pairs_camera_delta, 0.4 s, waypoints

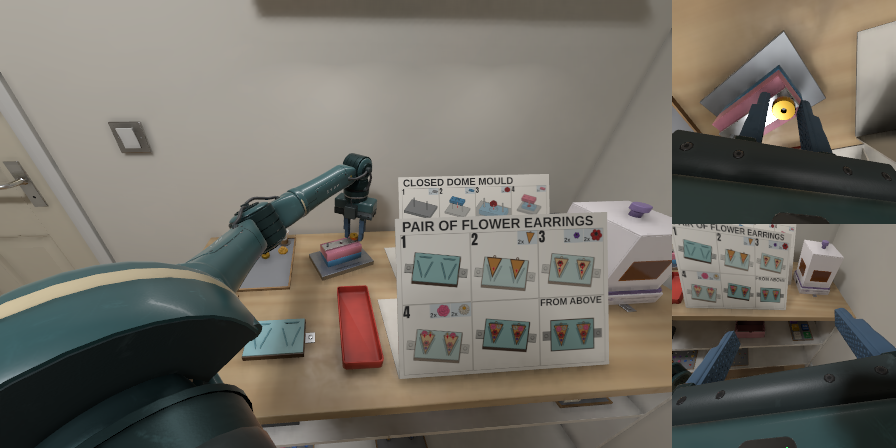R 433 205 -34, 15 -19 97, 92 -32 -21, 110. L 55 32 723, 0 86 51, 91 21 -36, 33. Base. Head 44 31. Camera 1286, 0 -86 -51

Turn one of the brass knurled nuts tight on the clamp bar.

R: position x=+0 y=+0 z=+0 | L: position x=+1 y=+1 z=+0 rotation rx=+0.0 ry=-46.3 rz=-27.7 | base forward=+0 left=+0 turn_left=+0.0 | head pan=-0.1 tilt=+0.0
